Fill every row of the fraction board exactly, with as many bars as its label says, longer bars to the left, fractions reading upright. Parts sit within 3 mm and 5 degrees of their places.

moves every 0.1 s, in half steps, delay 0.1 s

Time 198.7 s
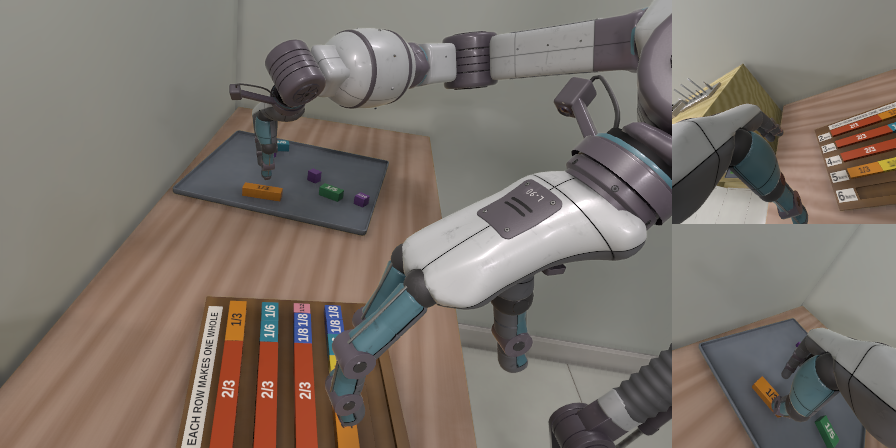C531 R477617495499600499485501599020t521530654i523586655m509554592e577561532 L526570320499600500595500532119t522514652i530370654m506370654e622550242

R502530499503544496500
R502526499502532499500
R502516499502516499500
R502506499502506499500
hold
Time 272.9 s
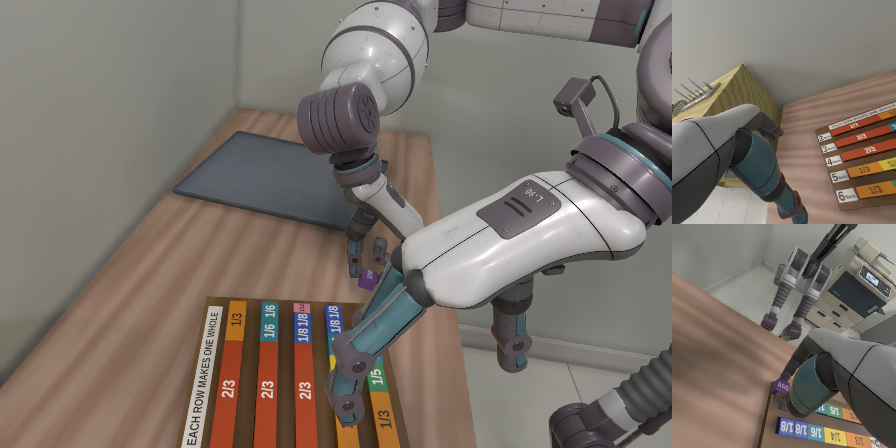C531 R528617407482598501598518495009t521537653i523579655m509554586e546526500 L526570320500600500595500532119t522514652i530370654m506370654e622550242

R500518473500480504500t500501500i500499500e485506465
R500510487t501504499i501496499e494500488
R501502497498498501500t501509498i501492498m500500499
Rt501511497i501489497m500500496
Rt501510498i501490498
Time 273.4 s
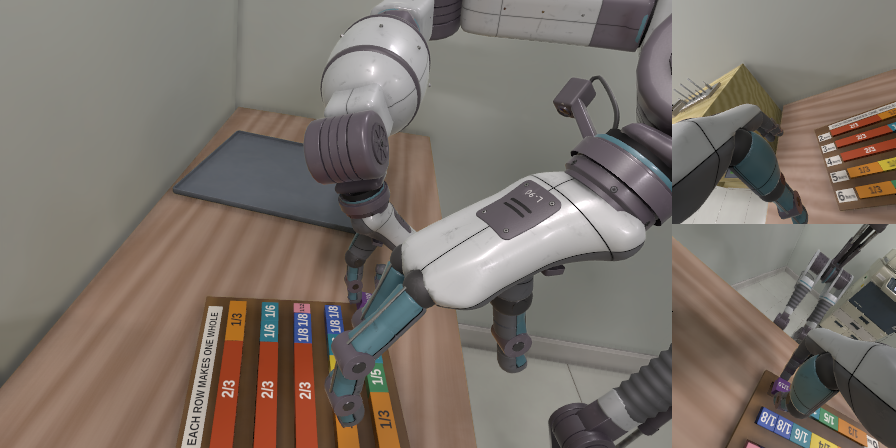C531 R527620402480598499598520507008t521538653i523579654m509554588e544527496 L526570320499600500595501532119t522514652i530370654m506370654e622550242

R500502500t501509498m500500496
R498508501i501491498m500500496
R499516503497502499500t501507498i501493498
R499518503t501505499i501495499m500501497
R501516502t501503499i501497499m500501499
